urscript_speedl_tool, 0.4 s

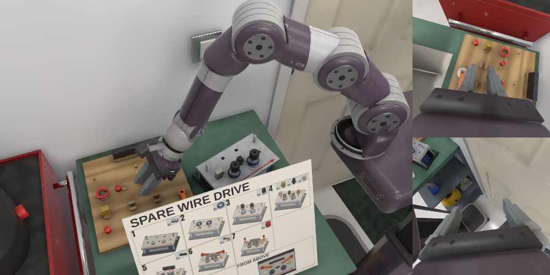R 679 696 861, -66 74 9, 23 9 97, 94. L -161 765 468, -56 78 -28, -44 1 90, 28. Base. Camera 884, 0 77 63, 100 0 0

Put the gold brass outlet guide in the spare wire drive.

speedl(in_tool([0.000, -0.001, 0.000, 0.00, 0.00, 0.00]), a=5) # right
rq_move(0) # right
speedl(in_tool([0.139, 0.036, 0.187, -0.12, 0.23, 0.11]), a=5) # left
rq_move(180) # left
set_base([0.000, 0.000, 0.000])
